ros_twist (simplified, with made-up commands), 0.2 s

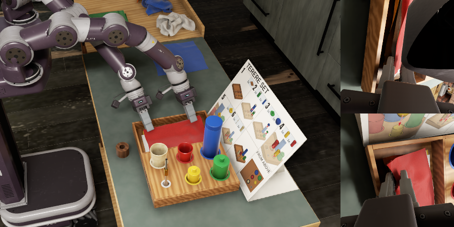R 639 -295 51, 24 -45 -86, 2 -88 47, 14. L 467 -301 47, 23 -59 -77, 2 -79 61, 14. Base. Camera 232 -1383 1158, 20 70 -68, 96 -26 2

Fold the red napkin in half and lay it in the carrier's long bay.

right_twist: {linear: {x: -0.004, y: 0.003, z: 0.001}, angular: {x: 0.00, y: 0.00, z: 0.00}}
right_gripper: {position: 0.014}
left_twist: {linear: {x: 0.003, y: 0.002, z: 0.005}, angular: {x: 0.00, y: 0.00, z: 0.00}}
left_gripper: {position: 0.014}
cmd_vel: {linear: {x: 0.000, y: 0.000}, angular: {z: 0.00}}
